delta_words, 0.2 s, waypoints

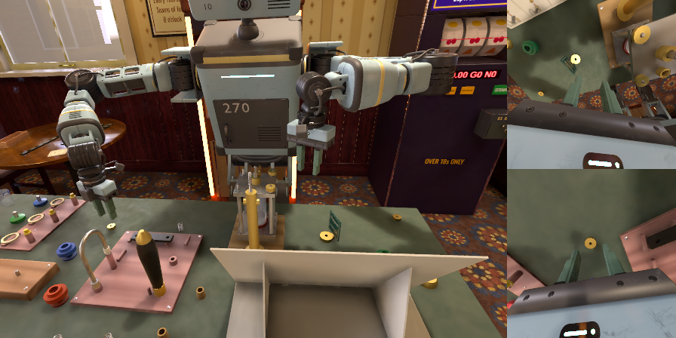R -500 521 709, 0 100 0, 93 0 -38, 42. L 131 348 645, 0 100 0, -79 0 62, 34. Base. Camera 1346, -2 47 88, 100 5 0

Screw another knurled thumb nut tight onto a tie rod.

R left 1 down 3 tipaway 0 L right 141 down 22 near 14 ccw 39 B499500500
